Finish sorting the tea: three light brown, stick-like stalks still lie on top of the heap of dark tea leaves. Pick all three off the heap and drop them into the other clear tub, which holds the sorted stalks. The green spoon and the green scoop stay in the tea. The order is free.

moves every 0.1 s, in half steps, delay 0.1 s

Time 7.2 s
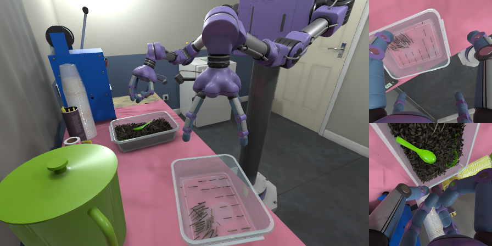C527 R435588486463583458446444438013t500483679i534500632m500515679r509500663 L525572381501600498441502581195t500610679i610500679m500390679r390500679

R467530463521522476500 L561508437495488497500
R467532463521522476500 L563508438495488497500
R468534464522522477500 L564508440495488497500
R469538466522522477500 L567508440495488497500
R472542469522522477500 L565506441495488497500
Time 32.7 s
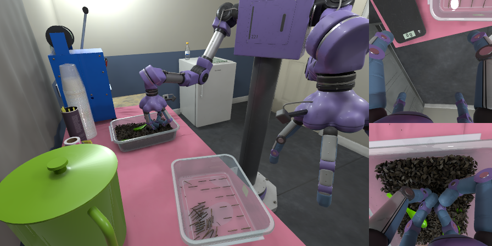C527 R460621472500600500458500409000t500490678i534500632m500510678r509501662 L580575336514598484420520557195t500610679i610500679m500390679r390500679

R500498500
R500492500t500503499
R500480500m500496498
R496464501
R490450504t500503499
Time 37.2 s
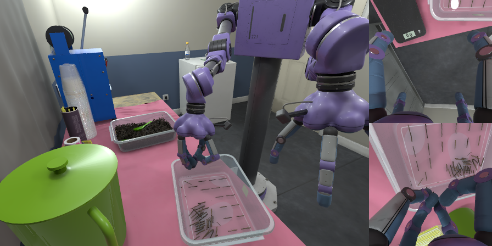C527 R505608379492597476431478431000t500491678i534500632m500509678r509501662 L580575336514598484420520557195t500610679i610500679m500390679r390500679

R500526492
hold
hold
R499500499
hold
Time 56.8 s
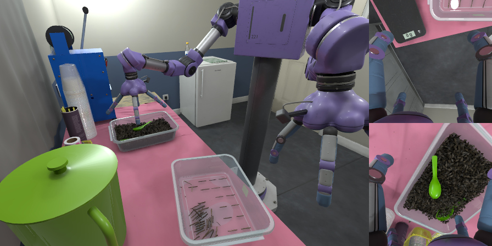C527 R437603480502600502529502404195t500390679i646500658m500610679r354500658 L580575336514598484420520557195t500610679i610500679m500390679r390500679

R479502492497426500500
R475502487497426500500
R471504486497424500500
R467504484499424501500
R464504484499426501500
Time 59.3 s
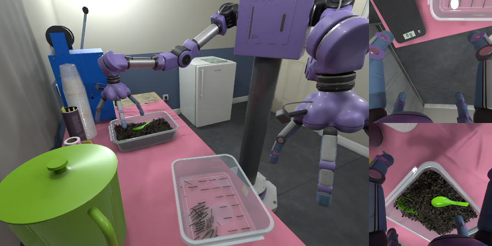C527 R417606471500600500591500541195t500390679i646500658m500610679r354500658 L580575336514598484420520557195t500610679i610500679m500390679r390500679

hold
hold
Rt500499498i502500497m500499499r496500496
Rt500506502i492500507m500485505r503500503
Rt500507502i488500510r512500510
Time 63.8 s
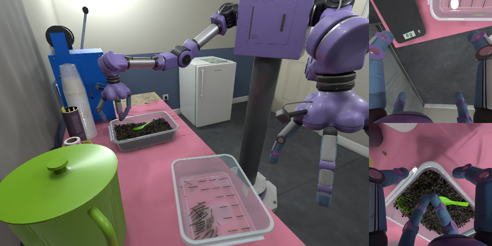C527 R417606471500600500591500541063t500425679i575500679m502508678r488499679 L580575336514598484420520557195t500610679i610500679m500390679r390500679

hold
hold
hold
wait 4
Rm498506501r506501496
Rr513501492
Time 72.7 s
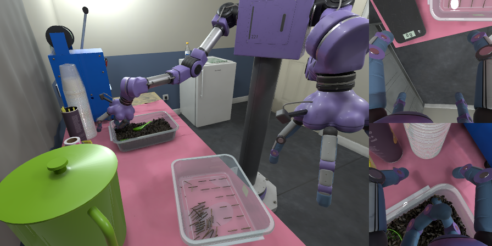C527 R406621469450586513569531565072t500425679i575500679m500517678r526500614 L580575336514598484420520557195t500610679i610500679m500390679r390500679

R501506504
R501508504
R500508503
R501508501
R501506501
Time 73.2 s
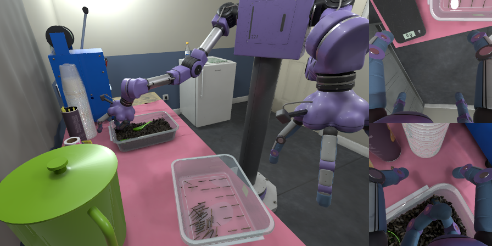C527 R407622469450586513569531565072t500425679i575500679m500517678r526500614 L580575336514598484420520557195t500610679i610500679m500390679r390500679

R501504501
R500502500
hold
hold
hold
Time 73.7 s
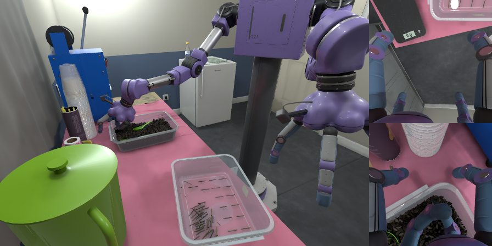C527 R407623470450586513569531565072t500425679i575500679m500517678r526500614 L580575336514598484420520557195t500610679i610500679m500390679r390500679

hold
R499500499
hold
R499500499
hold
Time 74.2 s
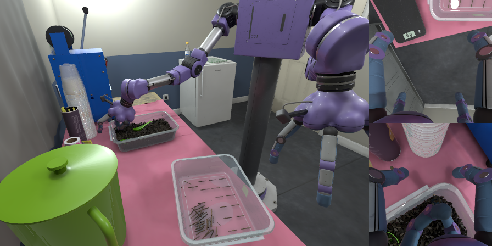C527 R407623469450586513569531565072t500425679i575500679m500517678r526500614 L580575336514598484420520557195t500610679i610500679m500390679r390500679

hold
R499502499
hold
Rm500500501
R500500500
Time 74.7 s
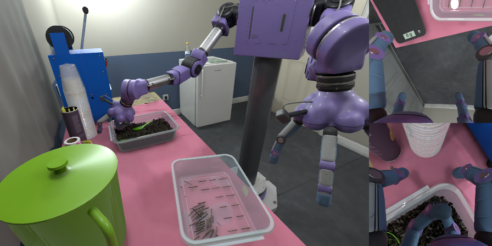C527 R406623469450586513569531565072t500425679i575500679m500517678r526500614 L580575336514598484420520557195t500610679i610500679m500390679r390500679

Rm501500501
hold
hold
R499500501
R497498500m500499499
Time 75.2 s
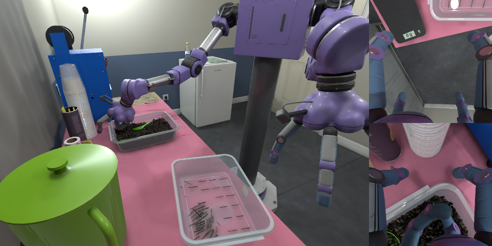C527 R406623469450586513569531565073t500425679i575500679m500517679r526500614 L580575336514598484420520557195t500610679i610500679m500390679r390500679

R496496501m499499499
R496494501m499499498
R497492500
R497492500m501498498
R497492500m502498499
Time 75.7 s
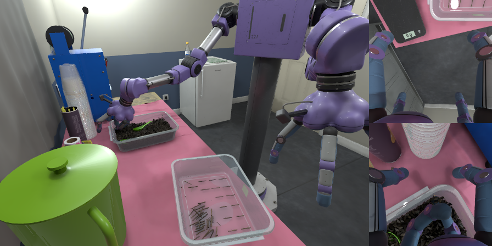C527 R406622469450586513569531565073t500425679i575500679m499518678r526500614 L580575336514598484420520557195t500610679i610500679m500390679r390500679

R497494500m503497500
R497494500m504497501
R499494501m505496500
R499496501m504496500
Rm502497499
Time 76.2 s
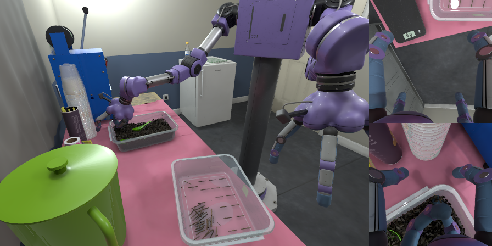C527 R405620469450586513569531565071t500425679i575500679m502516679r526500614 L580575336514598484420520557195t500610679i610500679m500390679r390500679

Rm499499499
Rm497503500
Rm494506501
Rm495506500
Rm499502500
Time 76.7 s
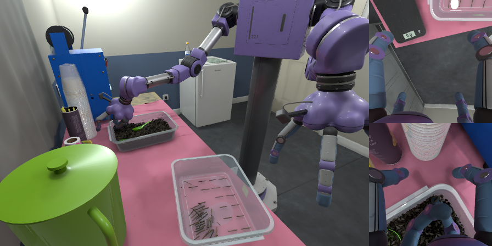C527 R405620469450586513569531565073t500425679i575500679m499518679r526500614 L580575336514598484420520557195t500610679i610500679m500390679r390500679

R500498500m502499500
R499494499m503498500
R497492500
R497490500
R497490500m500499500
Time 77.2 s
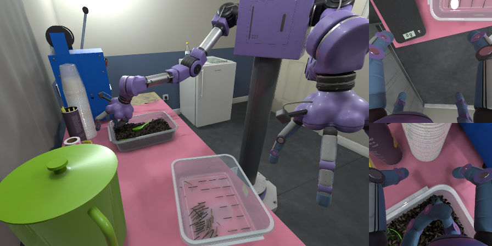C527 R405619469450586513569531565074t500425679i575500679m500518679r526500614 L580575336514598484420520557195t500610679i610500679m500390679r390500679

R499490499
R499490499
R497492500
R497492500
hold
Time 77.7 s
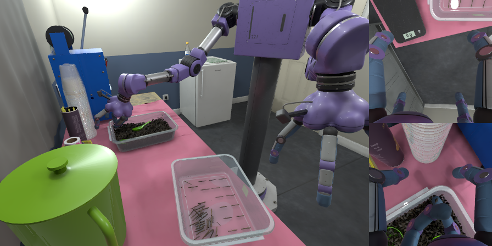C527 R405617469450586513569531565073t500425679i575500679m500518679r526500614 L580575336514598484420520557195t500610679i610500679m500390679r390500679

hold
hold
hold
R501502501
R500506503
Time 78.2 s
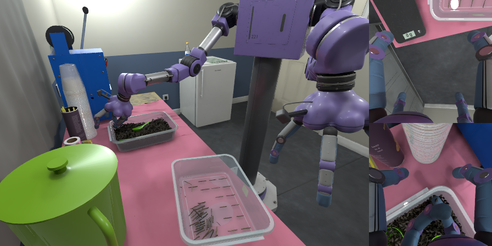C527 R404616469450586513569531565073t500425679i575500679m500518679r526500614 L580575336514598484420520557195t500610679i610500679m500390679r390500679

R501510501
R503514500
R503514500
R503516500
R503514500
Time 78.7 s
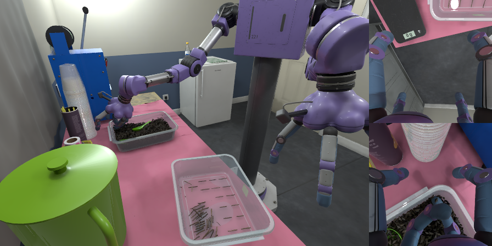C527 R405619469450586513569531565073t500425679i575500679m500518679r526500614 L580575336514598484420520557195t500610679i610500679m500390679r390500679

R503514500
R503510500
R501510499
R501508499
R501508499
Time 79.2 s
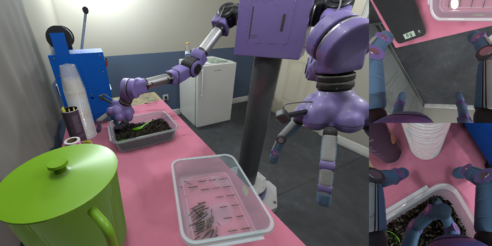C527 R405622469450586513569531565072t500425679i575500679m500517679r526500614 L580575336514598484420520557195t500610679i610500679m500390679r390500679

hold
hold
hold
Rm500499500
hold
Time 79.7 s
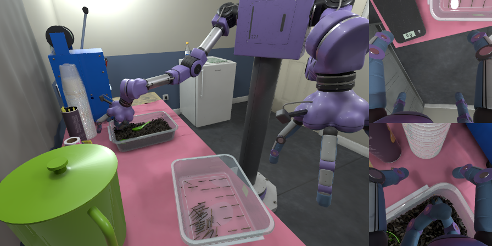C527 R406623469450586513569531565072t500425679i575500679m500517679r526500614 L580575336514598484420520557195t500610679i610500679m500390679r390500679

hold
Rm500499500
hold
hold
hold
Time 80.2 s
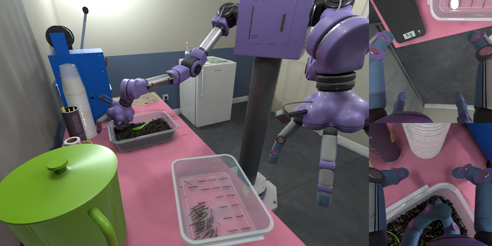C527 R406623469450586513569531565071t500425679i575500679m500516679r526500614 L580575336514598484420520557195t500610679i610500679m500390679r390500679

hold
hold
hold
hold
R499498501
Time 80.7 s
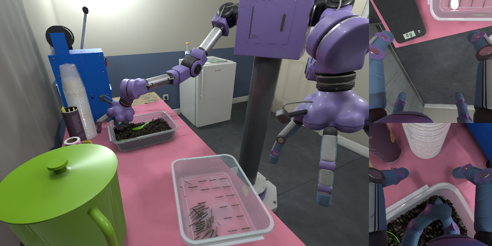C527 R406623469450586513569531565071t500425679i575500679m500516679r526500614 L580575336514598484420520557195t500610679i610500679m500390679r390500679

R499496501
R499494501
R497492500
R497492500
R497490500
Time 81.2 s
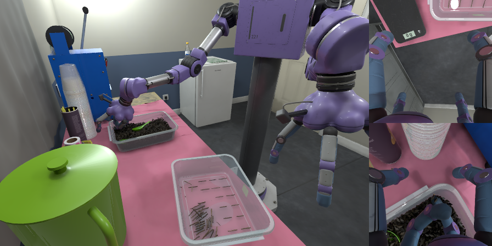C527 R405621469450586513569531565071t500425679i575500679m500516679r526500614 L580575336514598484420520557195t500610679i610500679m500390679r390500679

R497490500
R497490500
R497492500
hold
hold
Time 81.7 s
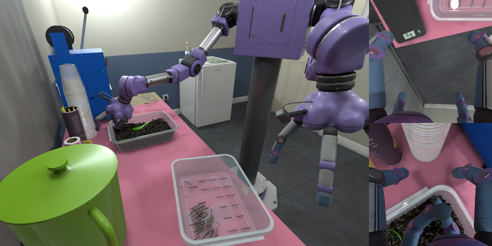C527 R405619469450586513569531565071t500425679i575500679m500516679r526500614 L580575336514598484420520557195t500610679i610500679m500390679r390500679

hold
R500498500
R499496501
R497494500
R497492500
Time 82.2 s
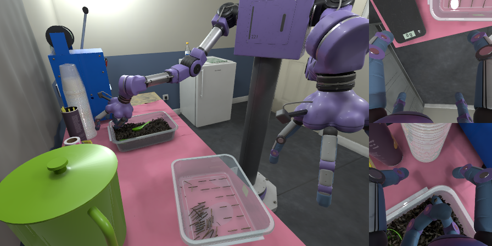C527 R405619469450586513569531565071t500425679i575500679m500516679r526500614 L580575336514598484420520557195t500610679i610500679m500390679r390500679

R497490500
R497488500
R497488500
R497488500
R497492500
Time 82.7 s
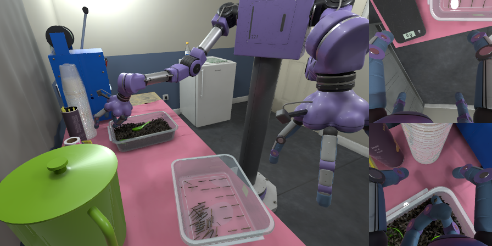C527 R404616469450586513569531565071t500425679i575500679m500516679r526500614 L580575336514598484420520557195t500610679i610500679m500390679r390500679

R497494500
hold
hold
hold
R499498501497500500500
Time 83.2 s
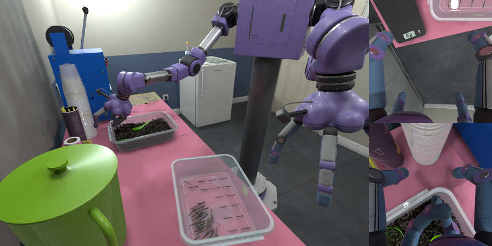C527 R404615469450586513569531565071t500425679i575500679m500516679r526500614 L580575336514598484420520557195t500610679i610500679m500390679r390500679

R499496501496502498500
R499494501495502497500
R497494500495502497500
R499492501493500498500
R499492501493500498500
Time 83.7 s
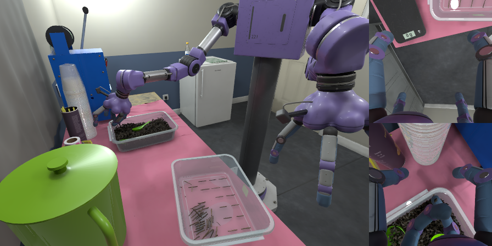C527 R403614469452587510571532563071t500425679i575500679m499516679r526500614 L580575336514598484420520557195t500610679i610500679m500390679r390500679

R497492503492502497500
R497494503493502495500
R497494503493502495500
R499494501495502497500
R499496501496500498500
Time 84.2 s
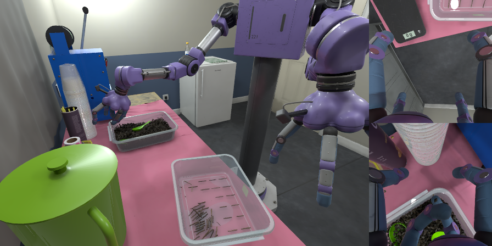C527 R403611470454589505573534560071t500425679i575500679m500516679r526500614 L580575336514598484420520557195t500610679i610500679m500390679r390500679

R500496500496500498500
hold
hold
hold
Rt500503500i497500500m500499500
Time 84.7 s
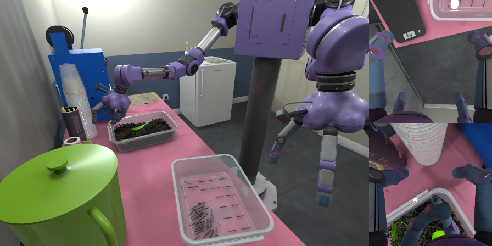C527 R403611470455589503573535559071t500425679i575500679m500516679r526500614 L580575336514598484420520557195t500610679i610500679m500390679r390500679

Rt500501501i499500500
hold
Rt500501501i499500501
Rm500499500
hold
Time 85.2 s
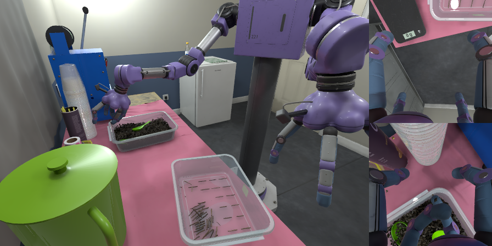C527 R403611470455589503573535559069t500427680i574500679m500515679r526500614 L580575336514598484420520557195t500610679i610500679m500390679r390500679

Rt500501501
hold
Ri499500500
Rt500501501
hold
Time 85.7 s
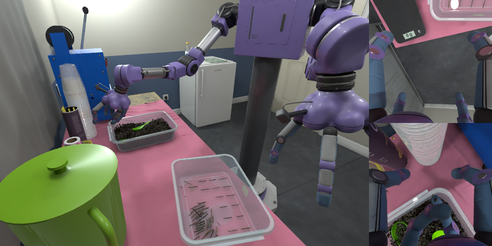C527 R403611470455589503573535559067t500428681i573500680m500515680r526500614 L580575336514598484420520557195t500610679i610500679m500390679r390500679

hold
Rt500501501
hold
hold
Rt500501501
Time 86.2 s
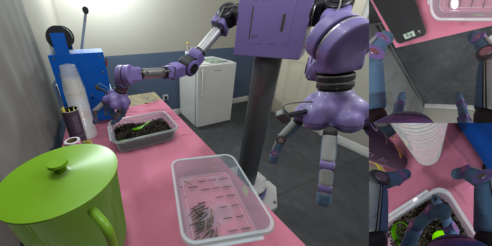C527 R403611470455589503573535559066t500430682i572500680m500515680r526500614 L580575336514598484420520557195t500610679i610500679m500390679r390500679

Rt500502500
Rt500502500
Rt500503500
hold
hold
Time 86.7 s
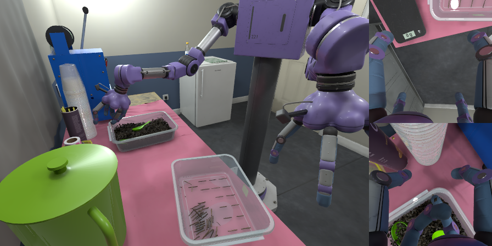C527 R403611470455589503573535559063t500432683i572500680m500515680r526500614 L580575336514598484420520557195t500610679i610500679m500390679r390500679

Rt500502500
hold
Rt500502500
hold
Rt500502500
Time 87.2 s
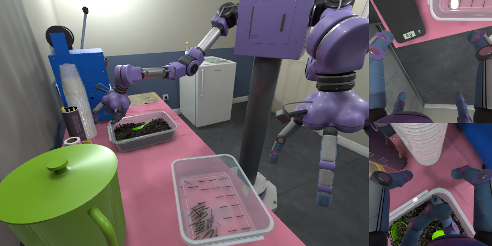C527 R403611470455589503573535559061t500435683i572500680m500515680r526500614 L580575336514598484420520557195t500610679i610500679m500390679r390500679

hold
hold
Rt500501500
Rt500501500
hold
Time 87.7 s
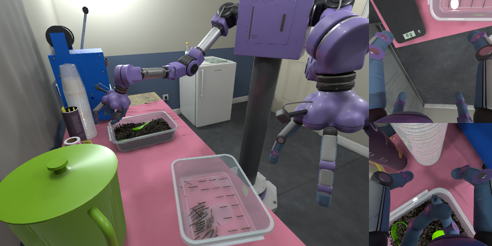C527 R403611470455589503573535559059t500436683i572500680m500515680r526500614 L580575336514598484420520557195t500610679i610500679m500390679r390500679

Rt500501500
Rt500501500
hold
Rt500501500
Rt500501500
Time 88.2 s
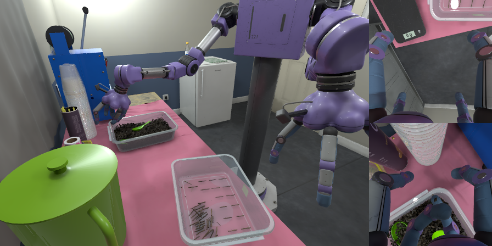C527 R403611470455589503573535559058t500437683i572500680m500515680r526500614 L580575336514598484420520557195t500610679i610500679m500390679r390500679

hold
Rt500501500
Rt500501500
hold
Rt500501500
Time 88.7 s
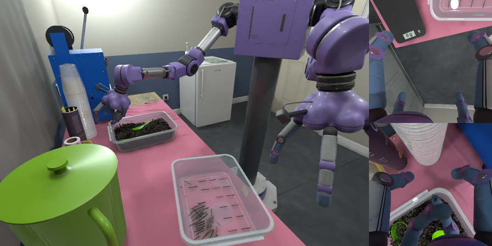C527 R403611470455589503573535559057t500439683i572500680m500515680r526500614 L580575336514598484420520557195t500610679i610500679m500390679r390500679

Rt500501500
hold
Rt500501500
Rt500501500
hold
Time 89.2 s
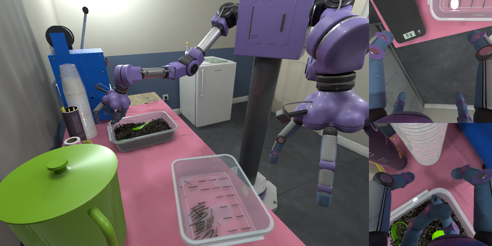C527 R403611470455589503573535559056t500440683i572500680m500515680r526500614 L580575336514598484420520557195t500610679i610500679m500390679r390500679

Rt500501500
Rt500501500
Rt500501500
Rt500501500
Rt500501500
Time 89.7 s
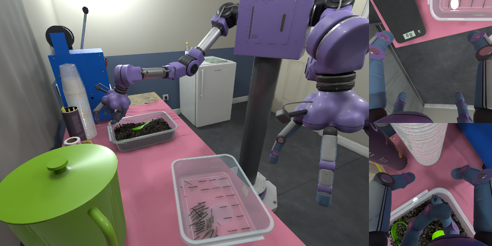C527 R403611470455589503573535559055t500441683i572500680m500515680r526500614 L580575336514598484420520557195t500610679i610500679m500390679r390500679

Rt500501500
Rt500501500
Rt500501500
Rt500501500
Rt500501500
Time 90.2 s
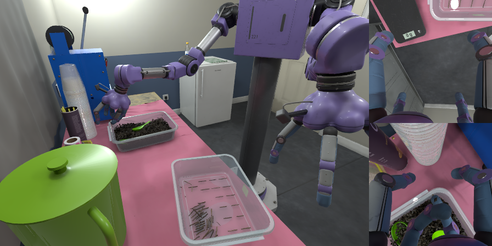C527 R403611470455589503573535559054t500442683i572500680m500515680r526500614 L580575336514598484420520557195t500610679i610500679m500390679r390500679

Rt500501500
Rt500501500i497500500
Rt500501500i499500500
Rt500501500
Rt500501500i499500500
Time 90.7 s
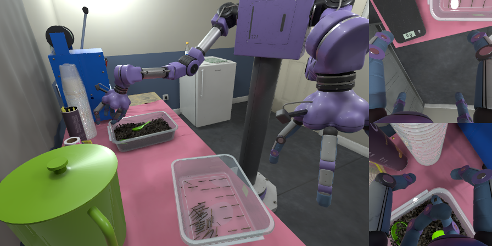C527 R403611470455589503573535559052t500443683i571500680m500515680r526500614 L580575336514598484420520557195t500610679i610500679m500390679r390500679

Rt500501500
Rt500501500
Rt500501500
Rt500501500
Rt500501500
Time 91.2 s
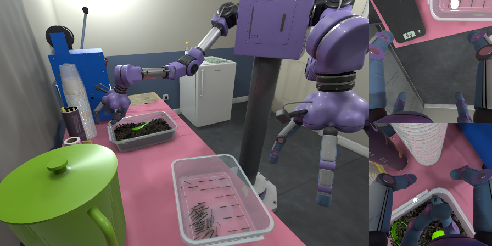C527 R403611470455589503573535559051t500445683i570500680m500515680r526500614 L580575336514598484420520557195t500610679i610500679m500390679r390500679

Rt500501500
Rt500501500
Rt500501500
Rt500501500
Rt500501500
Rt500501500
Rt500501500
Rt500501500
Rt500502500
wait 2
Rt500502500
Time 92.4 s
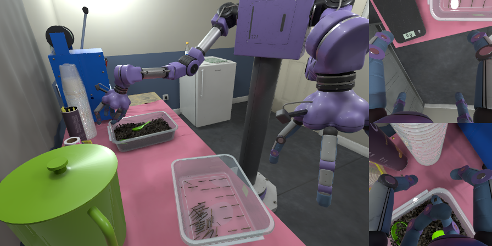C527 R403611470455589503573535559047t500449683i570500680m500515680r526500614 L580575336514598484420520557195t500610679i610500679m500390679r390500679

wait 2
Rt500502500
hold
Rt500502500
Rt500502500
Rt500502500
Rt500502500
Rt500502500
Rt500502500
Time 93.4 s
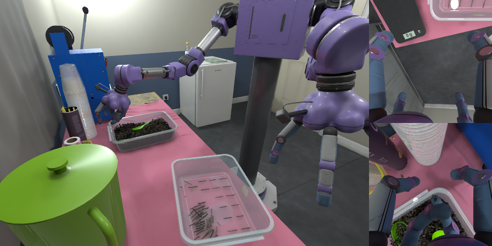C527 R403611470455589503573535559042t500454683i570500680m500515680r526500614 L580575336514598484420520557195t500610679i610500679m500390679r390500679

Rt500502500
Rt500503500
hold
Rt500503499
Rt500503499
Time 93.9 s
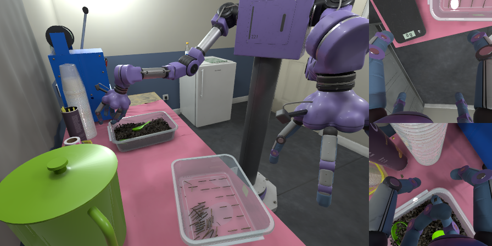C527 R403611470455589503573535559038t500458683i570500680m500515680r526500614 L580575336514598484420520557195t500610679i610500679m500390679r390500679

Rt500503499i497500500
Ri499500500
Rt500502500
Rt500502500i499500500
hold
